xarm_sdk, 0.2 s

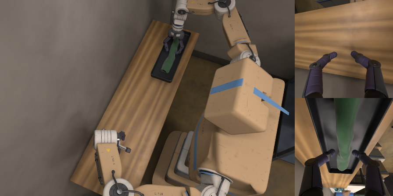R 385 -466 47, -1 33 -94, -100 -5 -1, 44, tips 0 -31 146, 0 30 147. L 424 167 91, -7 -24 -97, 1 97 -24, 36, tips 0 27 146, 0 -26 146. Base. Camera 198 368 1179, 17 -39 -90, -93 -38 -1
right.set_servo_cartesian([384.5, -466.0, 47.2, -179.7, 19.2, -87.3])
right.set_gripper_position(298)
right.move_thumb(0.0, -30.9, 145.9)
right.move_index(0.0, 29.9, 147.2)
left.set_servo_cartesian([423.7, 167.3, 90.7, -166.0, -4.0, 178.6])
left.set_gripper_position(242)
left.move_thumb(0.0, 26.8, 146.3)
left.move_index(0.0, -25.8, 146.5)
base.move(0.0, 0.0, 0.0)

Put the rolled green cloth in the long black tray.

right.set_servo_cartesian([383.8, -473.3, 91.5, -179.9, 19.2, -87.3])
right.move_thumb(0.0, -31.6, 145.8)
right.move_index(0.0, 30.6, 146.4)
left.set_servo_cartesian([423.2, 167.7, 90.9, -165.9, -4.0, 178.6])
left.set_gripper_position(243)
left.move_thumb(0.0, 27.0, 146.5)
left.move_index(0.0, -25.9, 146.4)
base.move(0.1, 0.1, 0.0)
